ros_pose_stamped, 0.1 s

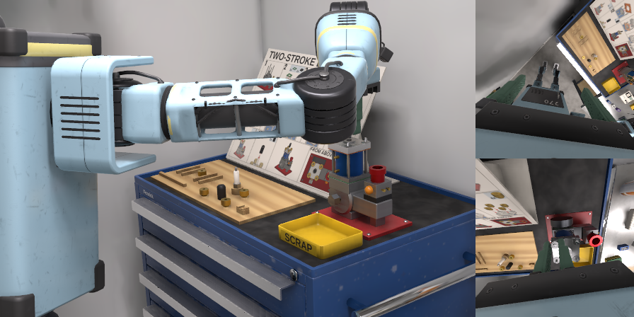R 396 -540 177, 1 0 -100, -45 -89 0, 15. L 361 -10 478, 0 0 -100, 0 -100 0, 110. Base. Camera -997 -889 558, 88 37 -29, 37 -93 -6
right_pose: {position: {x: 0.3960, y: -0.5402, z: 0.1766}, orientation: {x: -0.973, y: 0.230, z: -0.003, w: 0.002}}
right_gripper: {position: 0.0150}
left_pose: {position: {x: 0.3609, y: -0.0104, z: 0.4778}, orientation: {x: -1.000, y: 0.000, z: -0.002, w: 0.001}}
left_gripper: {position: 0.1100}
base: {forward: 0.0000, left: 0.0000, turn_left: 0.000}

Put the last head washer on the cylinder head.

right_pose: {position: {x: 0.3960, y: -0.5401, z: 0.1726}, orientation: {x: -0.973, y: 0.230, z: -0.003, w: 0.002}}
right_gripper: {position: 0.0060}
left_pose: {position: {x: 0.3608, y: -0.0105, z: 0.4779}, orientation: {x: -1.000, y: 0.000, z: -0.002, w: 0.001}}
base: {forward: 0.0001, left: 0.0001, turn_left: 0.000}
